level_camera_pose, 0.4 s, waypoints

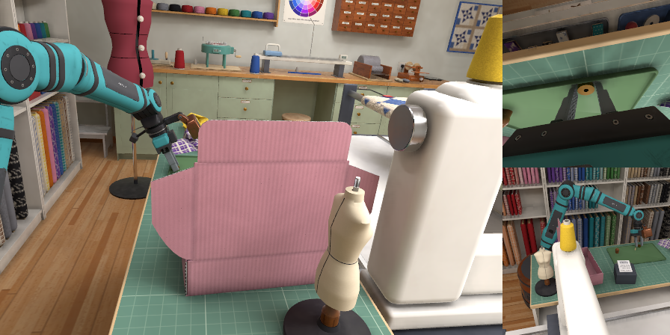R -222 466 1141, 40 91 8, -20 0 98, 34. Camera 487, 3 37 93, 100 -8 0
R444616535540591508480500598034

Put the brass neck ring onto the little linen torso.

R445614535540591508480500598001
